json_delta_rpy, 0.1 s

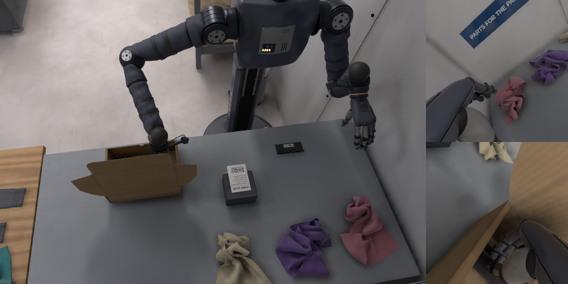R 466 -476 22, 2 -17 -99, 99 15 0, 0, tips 15 38 124, 21 53 125, 5 51 125, -12 47 121, -28 49 109. L 470 220 253, 26 0 -97, -97 0 -26, 96, tips 15 12 123, 21 -106 124, 4 -106 125, -13 -107 122, -28 -104 102. Base. Camera 956 -385 1196, -48 10 -87, 15 99 3

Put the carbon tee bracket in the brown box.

{"right": {"position": {"x": 0.5, "y": -0.3, "z": 0.2}, "grip": 0.03, "thumb": {"thumb_x": 0.0, "thumb_y": -1.6, "thumb_z": 0.2}, "index": {"index_x": 0.1, "index_y": 1.4, "index_z": 0.2}, "middle": {"middle_x": -0.1, "middle_y": 1.3, "middle_z": 0.1}, "ring": {"ring_x": 0.0, "ring_y": 1.0, "ring_z": 0.0}, "little": {"little_x": 0.0, "little_y": 1.0, "little_z": 0.0}}}
